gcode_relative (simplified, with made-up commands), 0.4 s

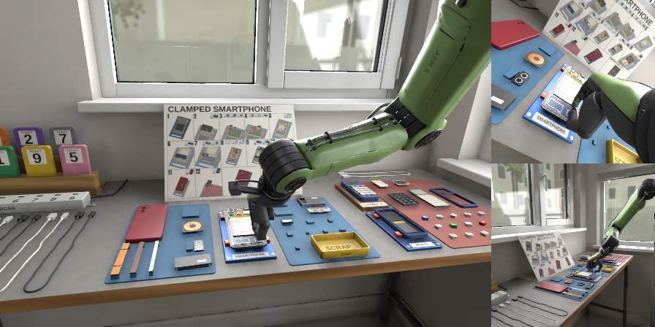R 261 -428 31, 0 0 -100, 0 -100 0, 1, tips 18 35 106, 18 56 108, 6 45 63, -10 43 56. Base. Camera 383 94 375, -16 -93 -32, -99 17 2

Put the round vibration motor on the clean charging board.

G91 G1 X-0.1 Y0.0 Z-11.9 A0.0 B0.0 C0.0 S0.0
